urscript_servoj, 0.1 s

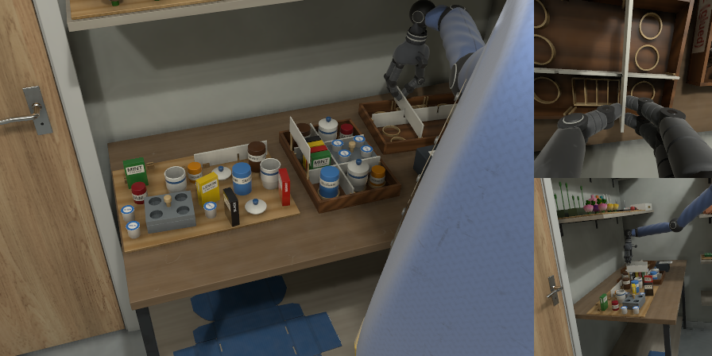R joints 31 41 52 39 -64 -87 -46, 620 -990 91, 9 6 -99, 67 74 10, 0, tips 0 -11 176, 15 10 177, -15 10 177. Torso joints 933. Base. Camera 2 521 1021, 48 -62 -63, -80 -60 -2
servoj([0.5457, 0.7217, 0.9032, 0.6730, -1.1124, -1.5141, -0.8074])
rq_move(255)
set_thumb([0.000, -0.011, 0.176])
set_index([0.015, 0.010, 0.177])
set_middle([-0.015, 0.010, 0.177])
set_torso([0.933])
set_base([0.000, 0.000, 0.0000])

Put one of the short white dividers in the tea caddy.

servoj([0.5425, 0.7178, 0.9048, 0.6777, -1.1149, -1.5138, -0.8048])
set_thumb([0.000, 0.012, 0.163])
set_index([0.015, -0.009, 0.168])
set_middle([-0.015, -0.008, 0.169])
